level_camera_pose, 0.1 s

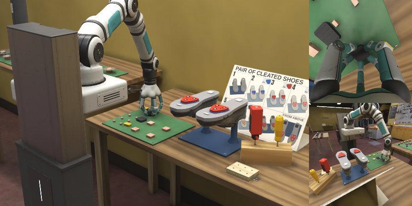R -31 794 2012, 0 100 0, 73 0 68, 39, tips 0 -29 146, 26 -8 146, 16 23 146, -15 23 146, -26 -8 146. Base. Camera 809, -1 35 94, 100 2 0
R492699753500600500573500568039t500500500i500500500m500500500r500500500l500500500 B500500500

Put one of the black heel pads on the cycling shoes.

R492696753500600500573500568025t500510495i489503496m495490495r506489495l511503495
